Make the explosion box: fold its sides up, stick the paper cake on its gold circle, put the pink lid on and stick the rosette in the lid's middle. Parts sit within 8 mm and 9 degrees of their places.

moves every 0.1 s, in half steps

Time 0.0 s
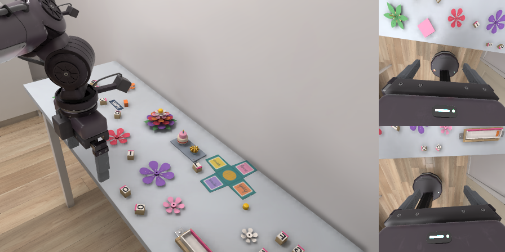C537 R457608366500600500567500426110e435527295 L411608454500600500567500426110e336527457

R497498500 L497498500
B502500499
B507499495
L497500500 B513499489
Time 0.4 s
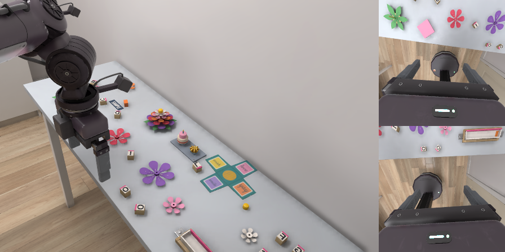C537 R458608366500600500566500425110e436527295 L413607455500600500566500425110e338527457

B520498484
B527497479
R500500500 B532496475
B537496471
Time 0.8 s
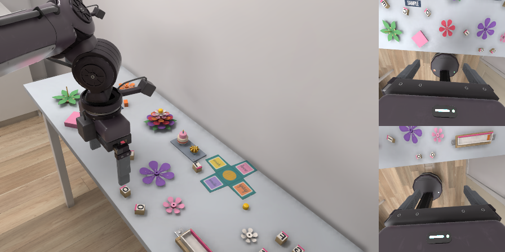C537 R470608365500600500561500421110e441527296 L431608457500600500561500421110e353527463

B541495468
B544494464
B547494462
B549494461
